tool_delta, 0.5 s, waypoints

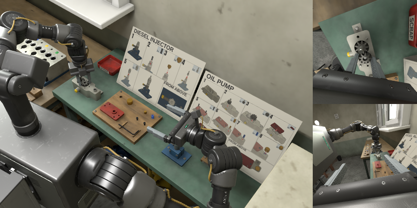R 6 896 747, -82 7 57, 57 -2 82, 110. L -360 1127 1176, 0 100 0, 94 0 33, 37. Camera 1191, -1 74 67, 100 1 0

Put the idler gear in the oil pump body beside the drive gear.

R500500500 L500500500500500500515
